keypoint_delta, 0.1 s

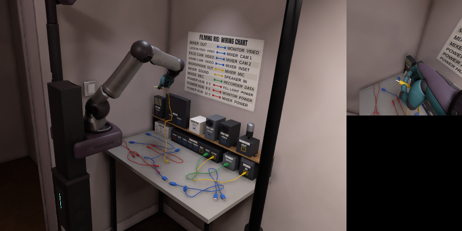R -70 449 1691, -49 87 3, 6 0 100, 0, tips 18 38 106, 19 56 108, 7 44 63, -10 41 57, -20 38 54. Base. Camera 858, 2 34 94, 100 -5 0

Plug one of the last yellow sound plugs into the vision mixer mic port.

R500472497497499505501499513t504526479i506473478m500500500r500499500l501500500 B500500500
